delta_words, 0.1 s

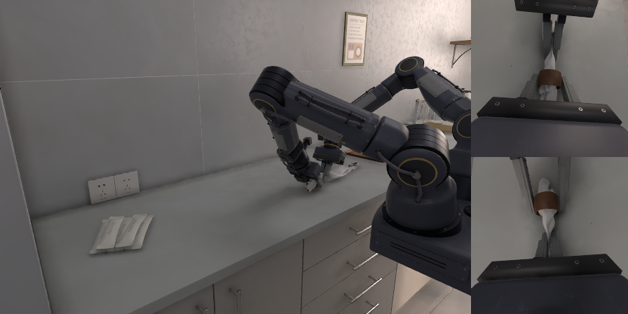R 324 412 1122, -34 87 -37, -73 1 69, 5. L 278 404 1074, 49 70 51, 72 0 -69, 45. Base. Camera 430, -1 27 96, 100 3 0

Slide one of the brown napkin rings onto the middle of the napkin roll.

R up 2 near 1 close 5 L away 1 close 10 B500500500
